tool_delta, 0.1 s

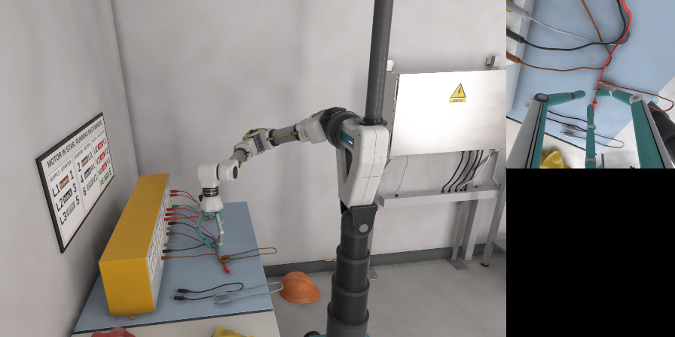R -168 743 1115, 1 99 -13, 99 0 10, 25, tips 0 -19 199, 16 9 199, -17 10 199. Base. Camera 1675, -1 36 93, 100 3 0

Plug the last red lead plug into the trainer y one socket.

R464533528497512462499t500500500i500500500m500500500 B500500500
